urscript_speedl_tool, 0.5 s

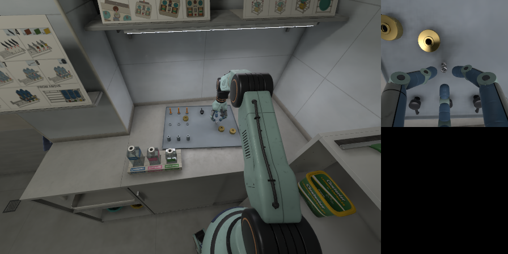R 178 681 662, -1 100 -1, -87 0 49, 30, tips 0 -23 146, 20 12 147, -20 12 147. Base. Camera 1561, 0 76 65, 100 0 0

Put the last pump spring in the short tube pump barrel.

speedl(in_tool([0.000, -0.002, 0.061, 0.01, -0.01, 0.02]), a=5)
rq_move(201)
set_thumb([0.000, 0.000, 0.000])
set_index([0.000, 0.000, 0.000])
set_middle([0.000, 0.000, 0.000])
set_base([0.000, 0.000, 0.000])
